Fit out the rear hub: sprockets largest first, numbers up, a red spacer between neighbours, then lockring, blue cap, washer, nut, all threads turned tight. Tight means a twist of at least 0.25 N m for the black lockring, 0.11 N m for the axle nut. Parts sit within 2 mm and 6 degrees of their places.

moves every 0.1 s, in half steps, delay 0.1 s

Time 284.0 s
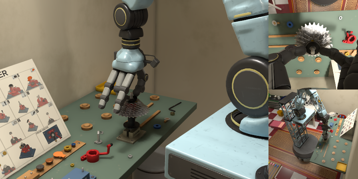C521 R495616532500600500437500423032t500470658i530616664m500526660r470616664e541455480

R499504502500576500500i500492505r500492505
R499504502499576502500t500513494i500492505r500492505
R499504502499576502500i500492505r500492505e483500481
R499504502500576500500i500492505r500492505
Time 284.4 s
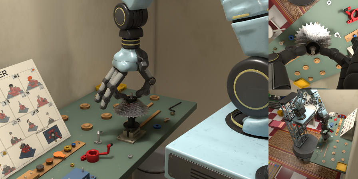C521 R495616532500600500405500470032t500470658i530606670m500526660r470606671e538455477

R497504501500574500500i500492504m500478489r500494503
R499504502500574500500
R499504502500576500500i500495502
R499504502500576500500i500496502r500497501
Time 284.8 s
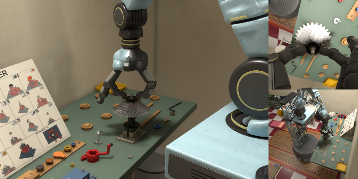C521 R495616533500600500403501525032t500470658i530598675m500526660r470599675e534456474

R499504502499574502500
R500504500501574503500r500496501
R500504500502576501500
R500504500500576500500
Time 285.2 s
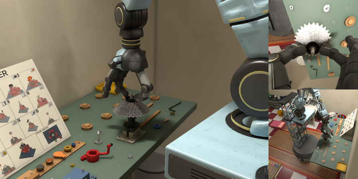C521 R495616533500600500432500573032t500470658i530594677m500525661r470595676e531456471

R500504500500574500500
R500504500500574500500e478504479
R500506500500576500500
R500506500500576500500
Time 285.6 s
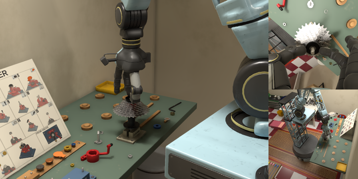C521 R495616533500600500482500598032t500470658i530594677m500525660r470594676e527457468

R500506500500574500500
R500506500501574498500
R500506500501576498500
R500506500500576500500
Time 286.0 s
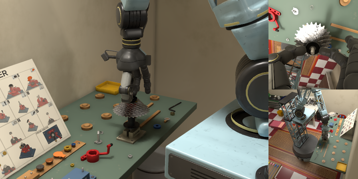C521 R495616533500600500538500593032t500470658i530594677m500526660r470594676e522458464

R500506500500574500500
R500506500500574500500e469512474
R501506498501576498500
R501506498501576498500
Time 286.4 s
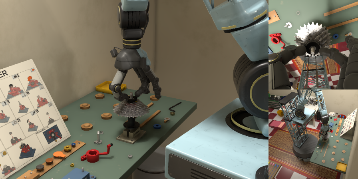C521 R495616533499600500582501558032t500470658i530594677m500525660r470594676e517460460

R501506498500574500500
R501506498500574500500
R501506498499576497500
R501506498499576497500
